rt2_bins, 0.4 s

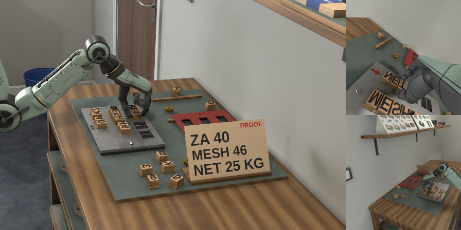R 565 -120 53, 3 -1 -100, 97 -24 3, 15, tips 20 32 148, 21 79 150, 8 54 76, -14 52 68. Base. Camera -223 -1646 819, 47 78 -41, 87 -50 5

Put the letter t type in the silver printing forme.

0 128 128 131 128 128 128 196 128 120 128 127 136 128 128 128 132 128 126 132 128 128 128
